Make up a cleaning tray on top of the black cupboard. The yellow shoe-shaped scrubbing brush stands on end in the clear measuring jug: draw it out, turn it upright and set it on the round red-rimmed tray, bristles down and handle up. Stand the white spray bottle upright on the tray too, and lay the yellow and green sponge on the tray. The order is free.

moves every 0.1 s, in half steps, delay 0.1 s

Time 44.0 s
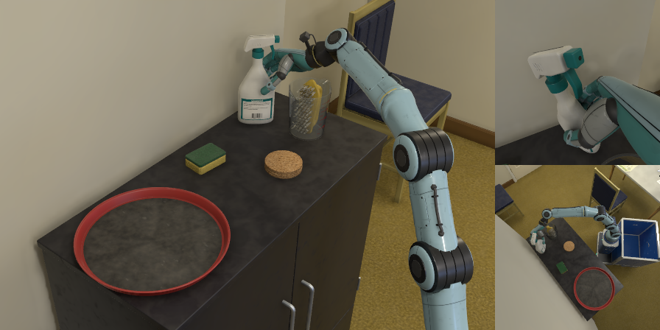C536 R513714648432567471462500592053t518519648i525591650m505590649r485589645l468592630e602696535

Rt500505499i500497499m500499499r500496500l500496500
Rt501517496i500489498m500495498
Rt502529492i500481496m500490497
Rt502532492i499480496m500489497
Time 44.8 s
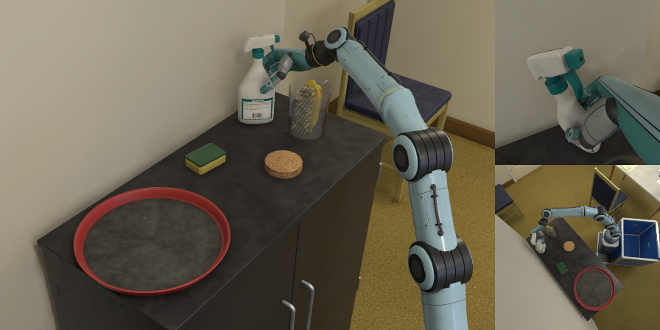C536 R513713648432567471462501592048t516522648i525588649m505588649r485584645l468585630e601696536

R476412453501502502500
R456432426
R443454402501504502500i499481496
R434472388500504500500t506532492
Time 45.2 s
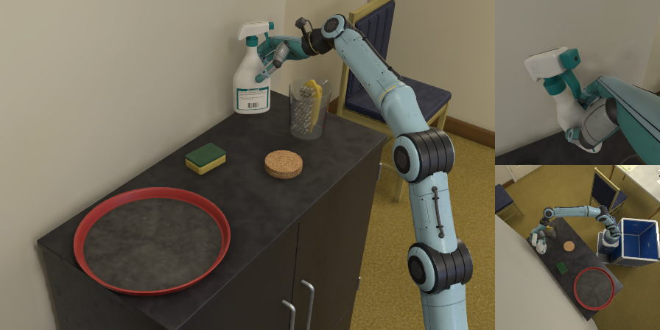C536 R508701639431567472463500593048t516522648i525588649m505588649r485583645l468584630e600694531

R431478383500504500500
R431478383500504500500t505530492i500482496m500488497
R431480383500504500500t504530493m500489497
R431482383500504500500t504529493i500483496
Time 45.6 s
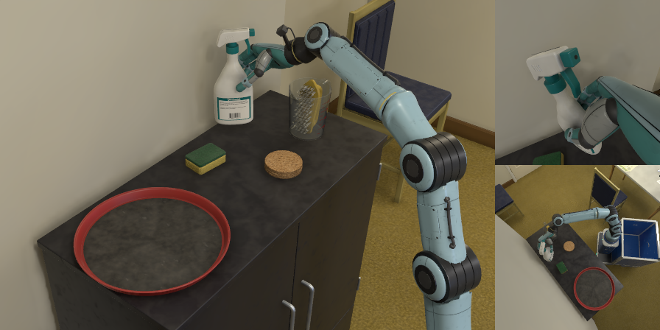C536 R495698618430567474465500594048t518522648i524588649m504588649r485582645l468584630e600687515

R431484383500504500500t504528493m501490497
R431488383500504500500
R431490383500504500500
R430492385500504500500
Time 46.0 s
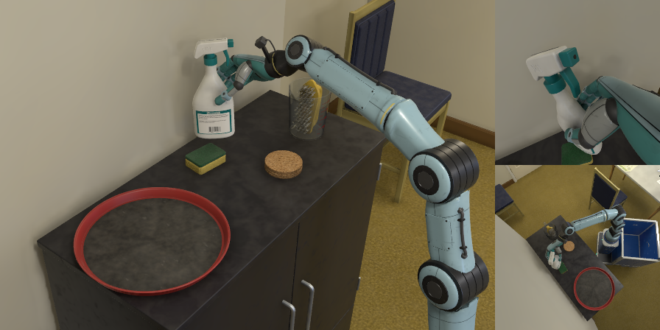C536 R482696597430567476468500595048t518522648i524588649m504588649r485582645l468584630e602682501

R432494385500504500500
R433498384500504500500
R431500383500504502500
R431504383500504502500
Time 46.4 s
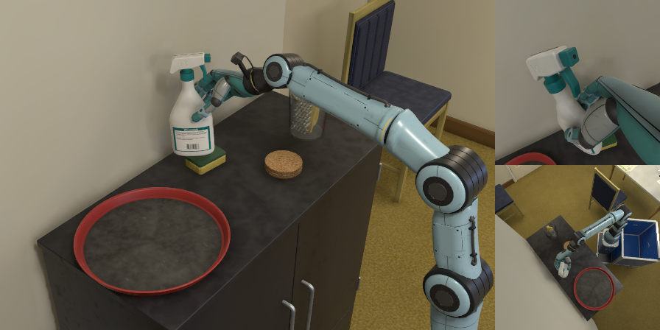C536 R469696577429567479471500596048t518522648i525588649m504588649r485582645l468584630e603680492

R430506385500504500500
R430510385500504500500
R430510385500504502500
R433512384498504501500
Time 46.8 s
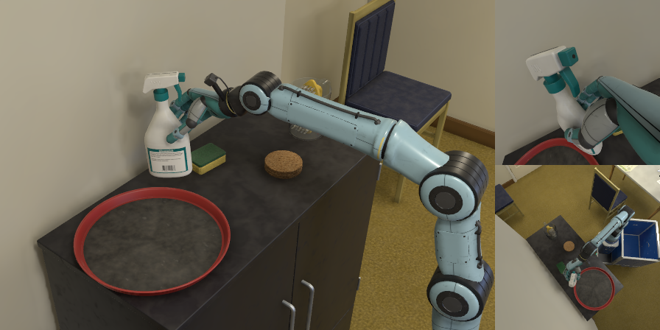C536 R457698556428567481474499597048t518522648i525588649m504588649r485582645l468584630e602680486

R432514385498504501500
R434512388
R436512395500504500500
R449508412
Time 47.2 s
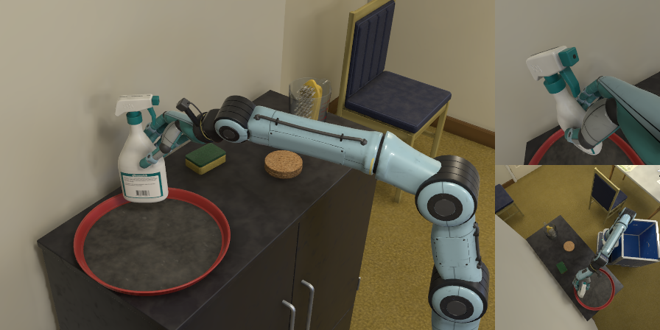C536 R444701536428567483477500597048t518522648i525588649m504588649r485582645l468584630e599680482

R462504436
R480502464
hold
hold
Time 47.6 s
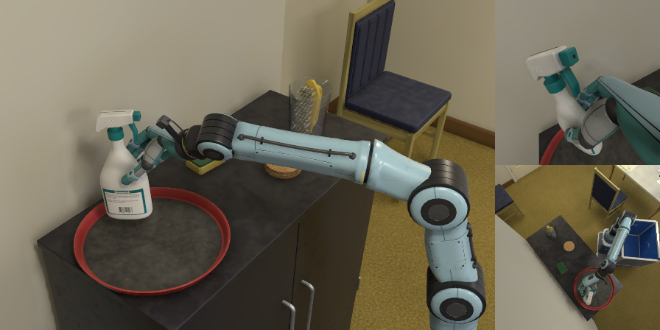C536 R438703525428567484478500598048t518522648i524588649m504587649r485582645l468584630e594681480

hold
hold
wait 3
R504494499
hold
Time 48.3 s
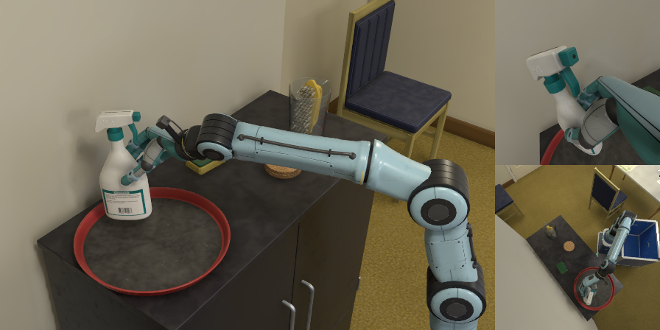C536 R438703525428567483478500597048t518522648i525588649m504588649r485582645l468584630e594681480

hold
hold
R500510500
R500524500
R500538500
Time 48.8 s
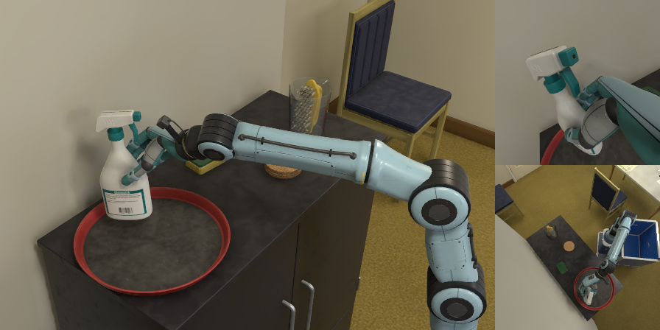C536 R438703525428567483478500597048t518522648i525588649m504587649r485582645l468584630e594681480

R502538500
R502536500500502502500
R502532500
R502520500
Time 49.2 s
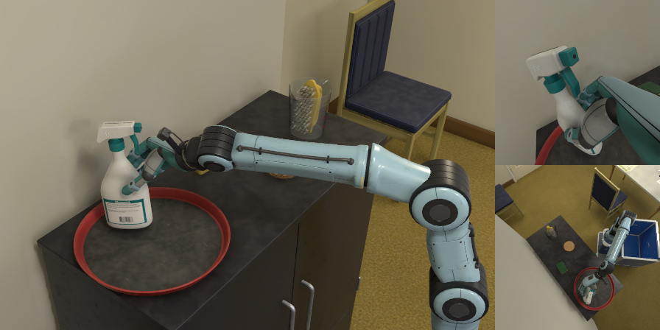C536 R438711525428567484478500598048t518522648i525588649m504588649r485582645l468584630e595681480

R504506501500500500500
R502502500t502529493
hold
hold
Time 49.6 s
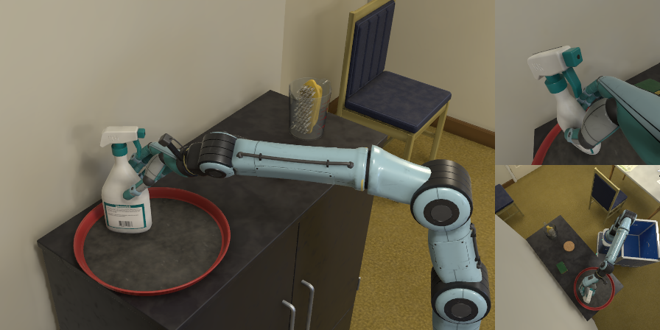C536 R438713525427567484478500598048t518522648i525588649m505587649r485582645l468584630e595681480

R502496500500500500500
hold
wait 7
R500500500t502515498i500492499m500495499r500498500
Rt501500500i500499500m500499500r500499500
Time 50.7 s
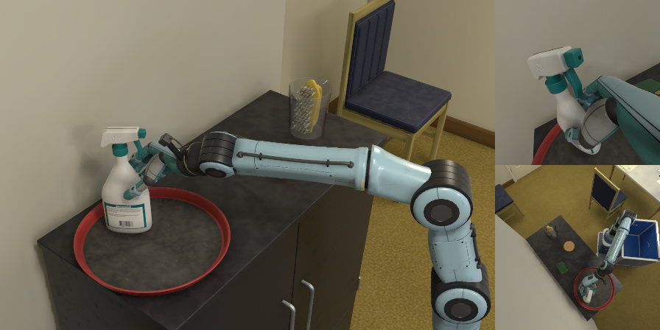C536 R438713525427567484478500598048t517522648i525588649m505587649r485582645l468584630e595681480

Rt500499500i500501500m500501500r500501500l500501500
hold
Rt500501500i500501500m500502500r500502500l500502500
Rt501500500i500502500r500502500l500502500
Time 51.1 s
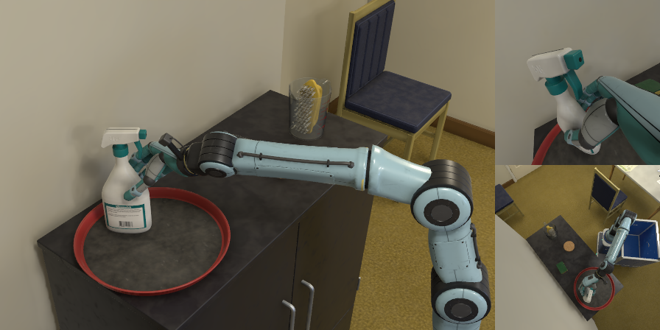C536 R438713525427567484478500598053t517519648i525589649m505589650r485584645l468585630e595681480

Rt501496500i500505500m500505500r500505500l500506500
Rt501494500i500508500m500507500r500512500l500511500
Rt500492500i500509500m500509500r500514500l500512500
Rt500492500i500510500m500510500r500514500l500513500
Rt500491500i500510500m500510500r500512500l500512499
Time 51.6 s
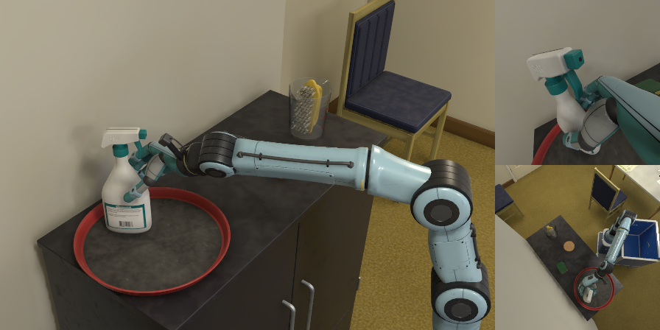C536 R438713525427567484478500598069t518512648i525599649m504598650r485597645l467598630e595681480

Rt500493500i500508500m500508500r500509500l500509498
Rl500505498
hold
R510492502
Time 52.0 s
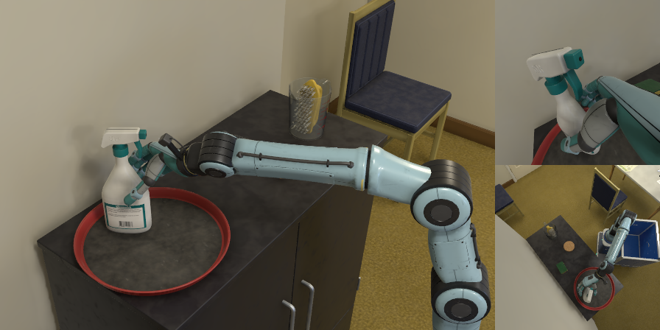C536 R438713525427567484478500598087t518504648i525608650m504608650r485608645l468607630e595681480

R526478504
R545456509
R561438512
R574424519
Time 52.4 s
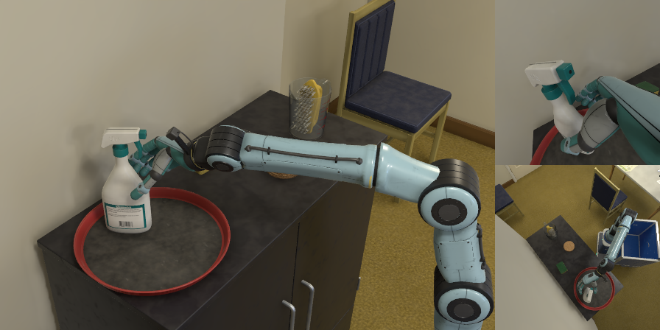C536 R443708526427566484478500598087t518503648i525608650m504608650r485608645l468606630e598680480

R582416527500498498500
R583434548501494496500
R577464574501488494500
R567502600502484492500
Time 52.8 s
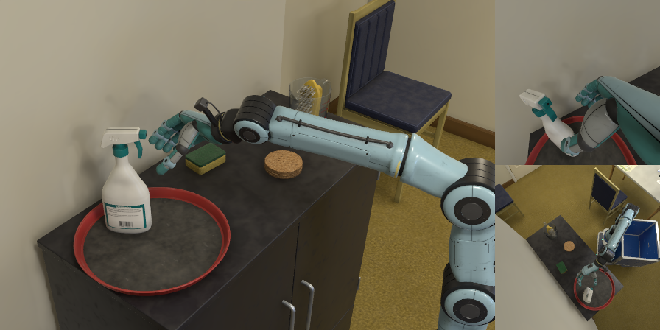C536 R457695532428567482476500597087t518503648i525608650m504608650r485608645l468606630e609678478

R558526612504482493500
R553538617504482493500
R550544619504482491500
R550546619504480491500
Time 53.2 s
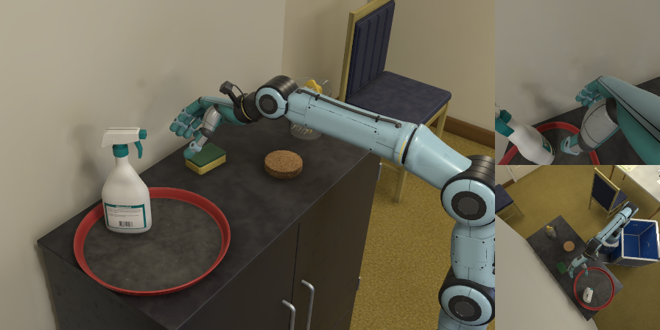C536 R468700552434571476465500594087t518503648i525608650m504608650r485608645l468606630e611678480

R550544619504480493500
R549542616506480493500
R549542616506482493500
R547544614504482493500
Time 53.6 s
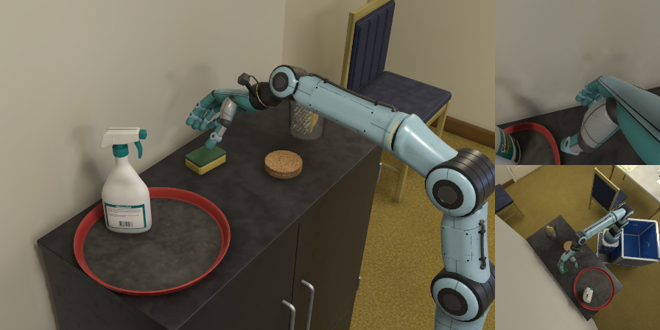C536 R477708573441575470454499589087t518503648i525608650m504608650r485608645l468606630e607680488

R546544611504482493500
R541538598504484493500
R533528578503488495500
R521518550503492497500
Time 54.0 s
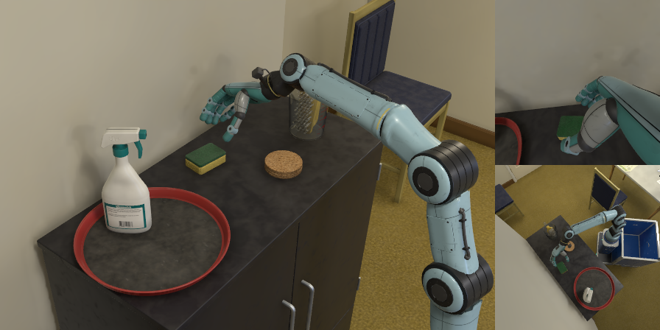C536 R485715592448578465445500583087t518503648i525608650m504608650r485608645l468606630e601683501

R511510525
hold
R502500500500500500500
hold
hold
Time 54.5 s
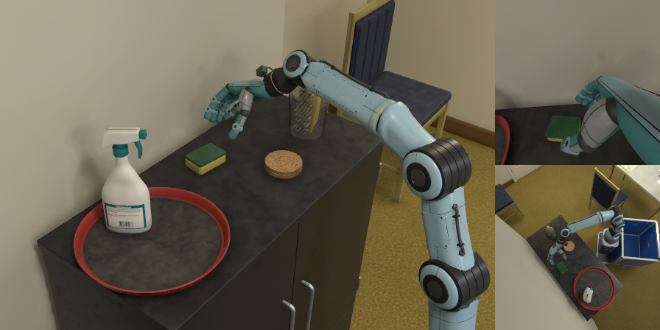C536 R487717596449579464442500582087t518503648i525608650m504608650r485608645l468606630e600684506

R500498500m500499499
Rt500496500i498505500m500485496r500492499l499503499
Rt500490500i496510500m501458477r501466489l502481502
Rt500487499i494513499m502451455r503444461l506449487
Rt500489498i495509498m503466452r503453444l508441457
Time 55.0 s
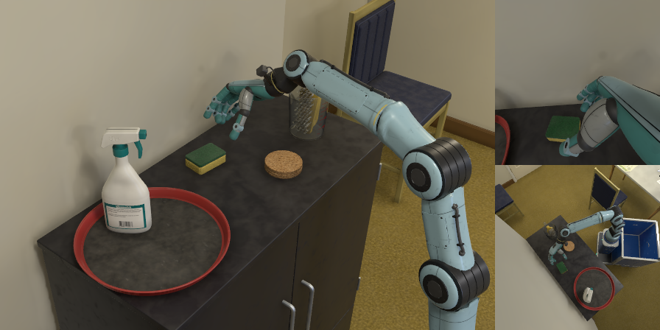C536 R487717596449579464442500582082t518495648i522617650m505574634r485581638l470592632e600684506

Rr502479451l504468443
Rr501497475l500494460
Ri500501500m500499493l499504486
Rm500500494r500500498l500501496
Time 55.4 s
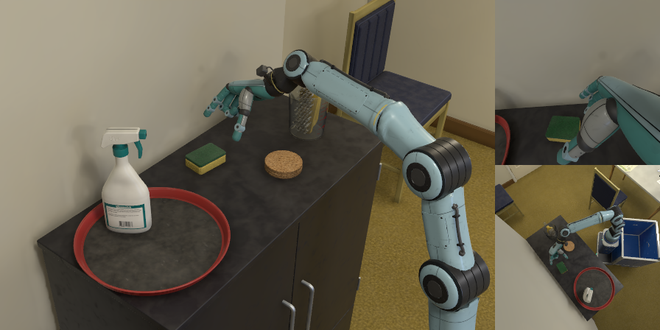C536 R487717596449579464442500582083t518487647i518624648m508552594r488547581l474546574e600684506

Rr500500499l501500498
R500500500
R495510497t500509501i500497501l501500499
R488526491t500512502i500493502l500500499
R477548484t500509501i500491501
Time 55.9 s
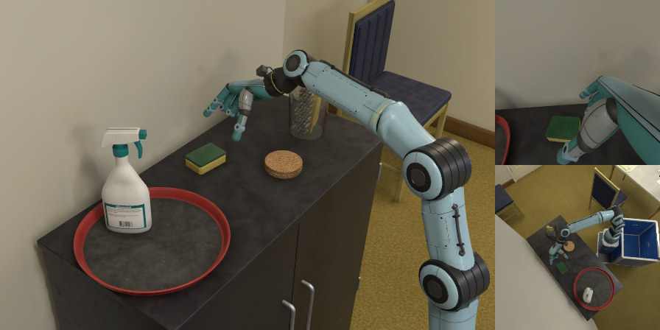C536 R487717596449579465442500582080t518490647i518624648m507552588r488547579l475547572e600684506

R468566478t500506500i500490500
R466576478t500505500i500495500
R472574481i500497500
R481562485t500503500i500498500r500500499
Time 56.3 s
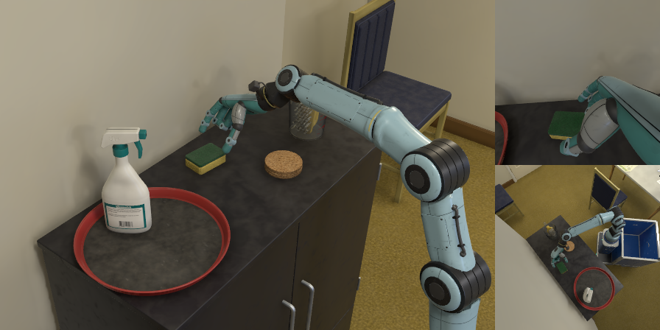C536 R482728593450579464442500582063t518501648i518612649m508552588r488547579l474547571e598685505

R486550489t500508501i500492501m500500498r500501498l500500498
R491534494500502500500t501500500i500499500m500500501r500501500l501500500
R495518497t500498500m500500501
Ri500502499r500500501l500500501
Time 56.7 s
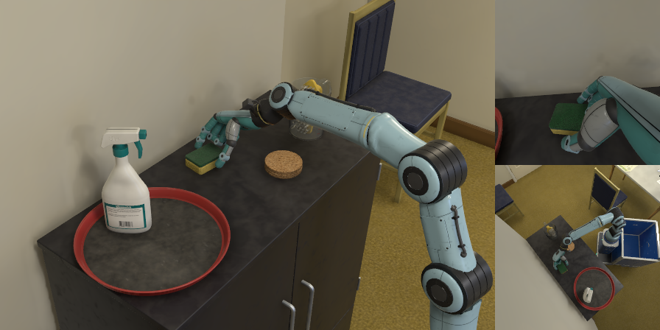C536 R479737591449579464442500582055t518507648i518606650m508552587r488548578l475547570e597685505

hold
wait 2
Rt500503500i500496500
Rt500506500i500492500
Rt500509500i500490500
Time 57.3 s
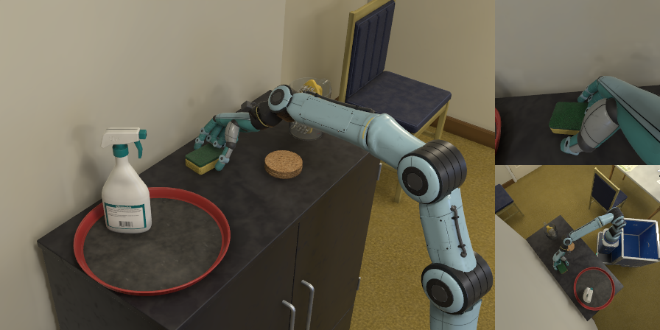C536 R479738591449579465443500582058t518504648i518607649m507552589r488548579l474546571e597685504

Rt500510500i500490500
Rt500510500i500490500
Rt500510500i500495500
Rt500509500i500495500
